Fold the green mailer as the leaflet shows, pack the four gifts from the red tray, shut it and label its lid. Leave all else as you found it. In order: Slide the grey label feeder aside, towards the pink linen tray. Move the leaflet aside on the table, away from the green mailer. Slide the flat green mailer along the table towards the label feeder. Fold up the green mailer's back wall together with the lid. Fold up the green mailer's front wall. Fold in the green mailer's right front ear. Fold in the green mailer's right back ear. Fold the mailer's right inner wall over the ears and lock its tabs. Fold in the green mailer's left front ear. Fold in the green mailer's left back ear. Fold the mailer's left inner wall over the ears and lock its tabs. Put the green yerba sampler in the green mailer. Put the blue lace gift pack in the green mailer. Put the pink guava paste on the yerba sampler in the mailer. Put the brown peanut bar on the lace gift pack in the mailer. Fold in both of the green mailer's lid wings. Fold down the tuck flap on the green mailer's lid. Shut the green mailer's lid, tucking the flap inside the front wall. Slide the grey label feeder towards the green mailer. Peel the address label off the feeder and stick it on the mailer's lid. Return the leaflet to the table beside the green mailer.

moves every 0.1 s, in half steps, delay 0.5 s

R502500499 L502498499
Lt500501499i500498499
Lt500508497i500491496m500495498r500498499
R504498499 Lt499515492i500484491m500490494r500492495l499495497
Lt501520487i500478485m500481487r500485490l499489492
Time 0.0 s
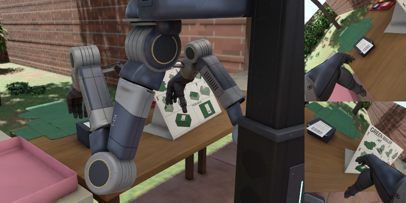C517 R523581506500600500458500591096t515488623i521606624m504606625r487607622l472604602e571586444 L450579468500600500542500409096t515512623i521394624m504394625r487393622l472396602e478587399

Lt502518486m500481486r500483488l498482484
Lt499510491i500489489l499486487
Lt499504495m500493494r500492494
Lr500494495l499496495
Ll499497496
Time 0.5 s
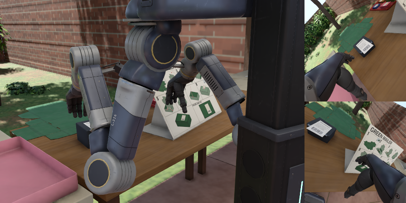C517 R523581505500600500458500591096t515488623i521606624m504606625r487607622l472604602e570586444 L450579468500600500542500409096t515526616i521381618m504384619r487386617l471391599e477586399

R510490502 L502502512500510500500
R522476505500498500500 L499506533500524500500r500499499
R536464512500496500500 L496512551500536497500
R547454515500494500500 L495514562500546497500
R555448522501494502500 L495514565500550497500
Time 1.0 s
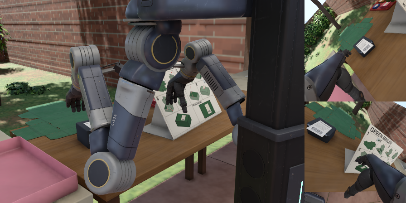C517 R523581505500600500458500591096t515488623i521606624m504606625r487607622l472604602e570586444 L450579468500600500542500409096t515536607i521370607m504370608r487370605l470377586e477586399

R557446528501492502500e424456509 L496514564500550497500
R557448533500492500500e404434508 L496512564500550497500
R554452539499492498500e400418521 L493512563500550497500
R555456543500490497500e406410540 L493514563500550497500
R556458547502488499500e413402558 L496516564500550497500
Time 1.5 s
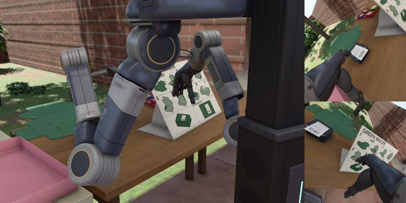C517 R532571509500600500454500589096t515488623i521606624m504606625r487607622l472604602e561582446 L448583482502600499508498400096t515536606i521370607m504370608r487369605l470376585e465581402

R555460550502488499500e426398573 L496514564500550497500
R555464553502490499500e444394579 L495514562500550497500
R552468553500490500500e460396583 L495514562500550497500
R547474549500488500500e474400574 L495514565500550497500
R536480540502490499500e487416553 L495512556500542497500
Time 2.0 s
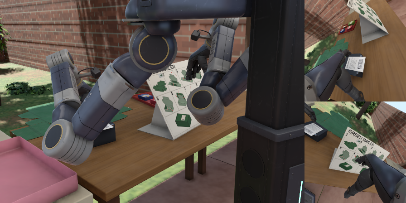C517 R547558520499600500446500584096t515488623i521606624m504606625r487607622l472604602e536559455 L446587500504600496461498408096t515536606i521370607m504370608r487369605l470376585e449571414

R527486529502494499500e494434534 L498508541502530499500
R519492516e497458518 L498504523502518499500
R508494506502498499500e498474504 L501500507
Re498484494 L500498500501502502500
L502500499
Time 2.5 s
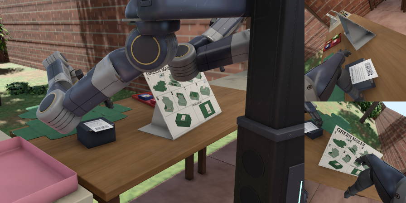C517 R559550533499600500439500579096t515488623i521606624m504606625r487607622l472604602e526536473 L445591516505600493426499433096t515536606i521370607m504370608r487369605l470376585e442560432

hold
hold
hold
hold
L503496497
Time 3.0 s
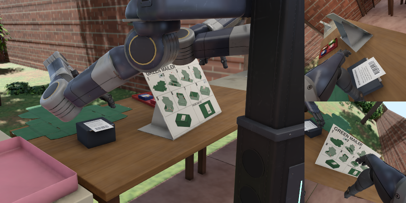C517 R561548537500600500437500578096t515488623i521606624m504606625r487607622l472604602e525524477 L444592521505600493418500443096t515536606i521370607m504370608r487369605l470376585e442555441

R506498498 L505496496
hold
hold
R503500497
R504498499
R501494504501500502500
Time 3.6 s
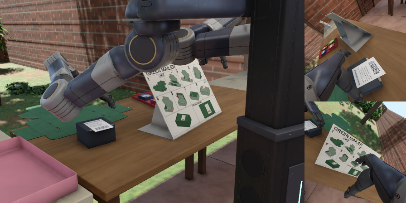C517 R561549537500600500437500578096t515488623i521606624m504606625r487607622l472604602e525525477 L444592521505600493418500442096t515536606i521370607m504370608r487369605l470376585e442555441

R500484513506502500500e502506509
R500472521511502501500e503510513
R497462531515502503500e505508519
R495452538520502502500e505512522
R494442542523504502500e507512523
R488430544525504502500e509518529
R482420544530502501500e513516531
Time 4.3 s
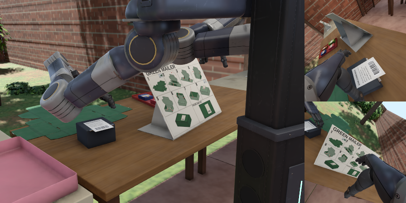C517 R561547538500600502437498578096t515488623i521606624m504606625r487607622l472604602e525525478 L444592520505600493418500442096t515536606i521370607m504370608r487369605l470376585e441556441

R478416542531500500500e514522535
R470410539531496500500e516522541
R460410531530494498500e522522544
R453410524530494495500e525522545
R443418516529492494500e527524545
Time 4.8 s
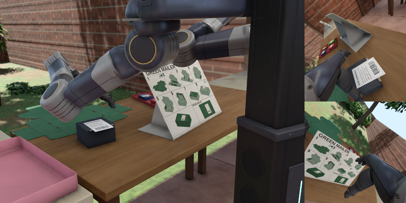C517 R558530551499597524440480578096t515488623i521606624m504606625r487607622l472604602e528529486 L444592521505600493418500442096t515536606i521370607m504370608r487369605l470376585e442555441

R431430508526488494500e532526547
R422444503522486489500e536524548
R415464498517484486500e538524549
R409486498511482485500e543524548
R408504496506482482500e547518549
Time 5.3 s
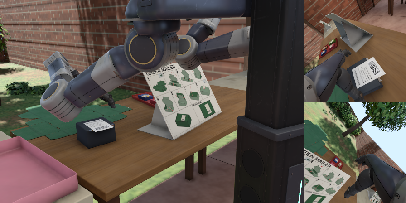C517 R549507561500588548437463568096t515488623i521606624m504606625r487607622l472604602e532533495 L444591521505600493418500442096t515536606i521370607m504370608r487369605l470376585e442555441

R409524498499480480500e554510554
R416540503492480481500e555498556
R432554510483482480500e562490558
R455562515476484481500e562478555
R477564519472490482500e564472551
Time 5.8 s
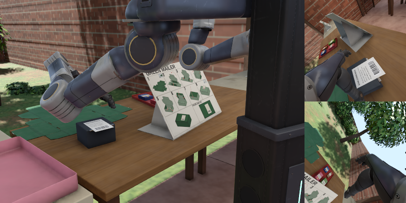C517 R523494562503577564423461550096t515488623i521606624m504606625r487607622l472604602e544539511 L444591521505600493418500442096t515536606i521370607m504370608r487369605l470376585e442555441

R497564524469496485500e564472545
R513562525466500487500e565472540
R525556526464504491500e562470534
R536550527464510491500e560468528
R543546526465514493500e559468523
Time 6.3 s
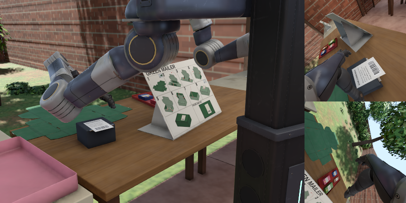C517 R505508565511584554410485541096t515488623i521606624m504606625r487607622l472604602e561534526 L444592521505600493418500442096t515536606i521370607m504370608r487369605l470376585e442555441

R549540524468516496500e554470520
R551534523469518497500e548476514
R548528520470518499500e543474511
R544522518474518501500e539474509
R541518515479518500500e534480506
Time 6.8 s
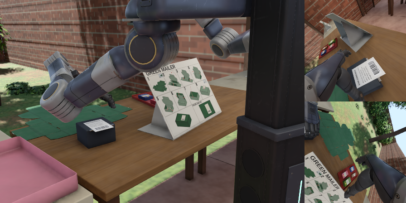C517 R509524570522594527411508545096t515488623i521606624m504606625r487607622l472604602e574527534 L444591521505600493418500442096t515536606i521370607m504370608r487369605l470376585e442555441

R536512512483516501500e525486505
R529508510486512502500e518490503
R522506508490508501500e514490501 Le501498504
R515502503496506501500
hold
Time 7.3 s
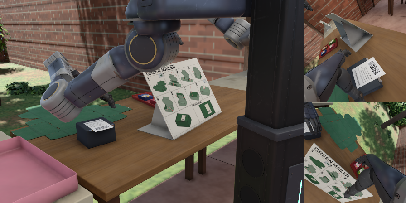C517 R523534576526596493421526555096t515488623i521606624m504606625r487607622l472604602e589519538 L444592521505600493418500442096t515536606i521370607m504370608r487369605l470376585e441556441

R503498497500500500500
hold
hold
R494506502t500505501i500496501m500495500r500495500l500497502 L500518500t500496504i500506505m500505504r500505504l501503503
R488512508t500512501i500488501m500488500r500488500l500491505 L500538503t500495505
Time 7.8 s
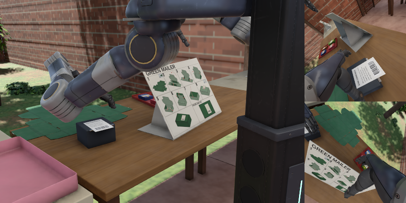C517 R529536578524595481426531560096t515488623i521606624m504606625r487607622l472604602e594518538 L444592521505600493418500442096t515536606i521370607m504370608r487369605l470376585e442555441

R483518511i500488501m500488500r500488500 L501542502m500505504r500505504
R483520514t500513500i500488500m500488500r500488500l501491504 L502536499t500499501i500501501m500501500r500502502l500499499
R482520513t500512500i500489500m500488500r500488500l501490503 L500530497t500493504i500504502m500502501
R483518511t500513500i500489500m500488500r500488500l501491502 L500526497t500499501i500501501m500499500
R486514509t500507500i500489500m500488500r500489500l500492501 L503516497t500496502i500504502m500502501
R492510506t500505500i500496500m500495500r500495500l500494500 Lt500503498i500498499m500500501
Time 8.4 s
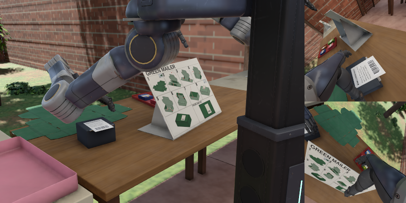C517 R527538579524595481426531560087t515496624i521597626m504598625r488599622l472599605e591518538 L444597521505600493418500442096t515533610i521375611m504374612r487374608l471381590e443557441

R497506503t500503500i500496500m500496500r500496500l500495500 L502500499t500502499
Rt500503500m500498500l500496500 L502498499
Ri500497500
Rt500510499i500493499m500496499
Rt500503500i500498500m500499500
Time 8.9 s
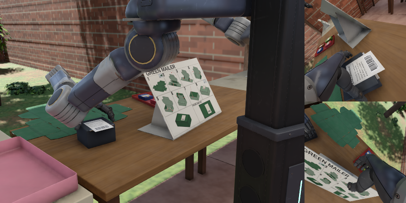C517 R522542583524595481426531559055t515511624i521582626m504582625r488582622l473586609e587518537 L444604521505600493418500442096t515529613i521378613m504375612r487375609l471380589e444560441

Rt500499500i500501500
R503502497t500502500i500497500m500497500r500496500l500496500 Lt500496502i500504503m500505503r500504503l501504504
R508516494t500504500i500495500m500495500r500495500l500495500 Lt500490507i500512509m500512509r500512509l501511510
R512530490t500504500r500495500l500495500 Lt500489507i500512508m500512508l501512510
R515538487t500504500i500495500m500495500r500495500l500495500 Li500513508m500512508r500512508l500510508
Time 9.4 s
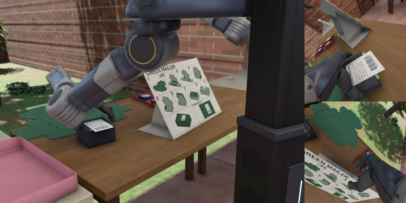C517 R521543583524595481426531560042t515518624i521575625m504576625r488579622l473580609e586519537 L444604521505600493418500442096t515530612i521376612m504375613r487375609l471380589e444560441

R517540486t500503500i500495500m500495500r500495500l500495500 Lt500502499i500502501m500506503r500506503l500504503
R515538487t500503500i500495500m500495500r500495500l500495500 Lt500503498i500505502m500501500r500502500l500503502
R512534490t500503500i500495500m500495500r500495500l500495500e518520500 Lt500493502i500509503m500501499r500502501
R508520491t500503500i500495500m500495500r500495500l500495500 Lt500484506i500513504m500505500r500503501
R503506495t500504500i500495500m500495500r500495500l500495500 Lt501482506i500514504m500506500
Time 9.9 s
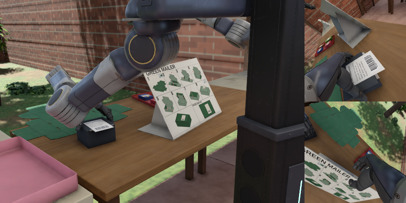C517 R522547582524595481426531560035t515521624i521571625m504572625r488574622l473576609e588522537 L444604521505600493418500442096t515524617i521384619m504385620r487384616l472389597e444560441

Rt500504500i500495500m500495500r500495500l500495500 Lt501482505i500518506m500510503r500505501l500503502
R502500499t500504500i500495500m500495500r500495500l500495500 L502500493t501481505i499518506m500511503
Rt500504500i500495500m500495500r500495500l500495500 L508500472500498500500i499519506e498508476
Rt500504500i500495500m500495500r500495500l500495500 L516502447t501483504i500520506
Rt500504500i500494500m500495500r500495500l500495500 L522502424497498500500t504481505i501519506m502510502r501503501
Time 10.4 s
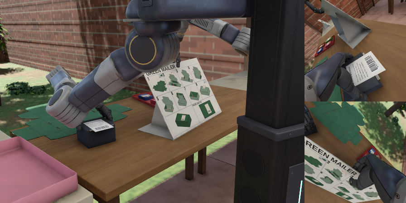C517 R526556580524595481426531560023t515526624i521563625m504564625r488566622l472567609e595529537 L444604521505600493418500442096t515521618i521388620m504389622r487388619l472394601e444560441

R504494492500500500500t499504500i500494500m500495500r500494500l500495500 L528506409496498498500
Rt499504500m500495500r500494500l500495500 L527502411499496498500
Rt500505500i500498499m500496500r500495500l500496500 L525510406e523534431
Rt500505500 L527504414497498500500e525530434
Rt500501499i500497499m500499499r500496499l501496500 L526506416t507483505r501505502
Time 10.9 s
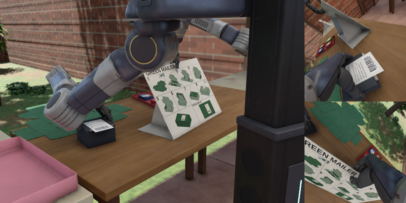C517 R526557581524595481426531560011t516531624i521556626m504557625r488559622l472560609e595529537 L445603519505600495419501441096t509518619i518386620m502388623r486387618l472396602e444562436

Rt501510496i499492497m500497498r500497499l501498500 L527506414496498498500
Rt502519492i499487495m500495497r501496498 L528504416
Rt503526489i499486494m500494497r501496498l501498499 L527504411494498500500
R500496494 L526504413497498500500e550526447
Rr500497499 L526502416497498500500e554522452
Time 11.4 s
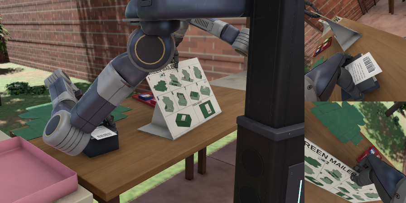C517 R526557580524595480426531559001t515536625i521552625m504552626r487552622l472554609e595529537 L451603497505600495421501438096t507517619i517386620m503387623r486385618l472397603e451573414

Rl499499500 L526504416497498500500e559524458
Ri492487494 L524506414496498501500e561522464
Rr501497499 L524504420
Ri492486494l501498499 L520504428496500501500
L518502443496500501500
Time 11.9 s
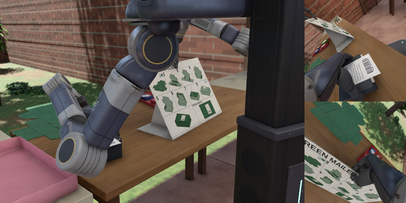C517 R526557580524595480426531559000t516536624i527548625m504550624r488550621l473552609e595529537 L457603477506600495424501436096t506517619i517386620m503386622r486385618l472397603e465581400

Ri493485493 L510502463
L506502476496500501500
hold
Ri500487495r500496498l502499500
Lt505482505
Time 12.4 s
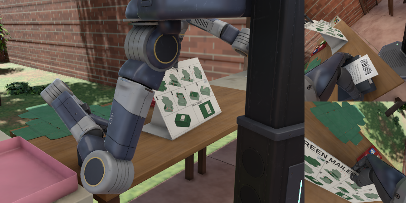C517 R526557580524595480426531559000t516536624i526549625m504550624r488550622l473551609e594529537 L462603460506600496425501434096t507517619i518386620m503387623r486385618l472397603e480586393

hold
Ri494485493l499499500
hold
L504498499500500500500
Lt503481505i503518506r501504501
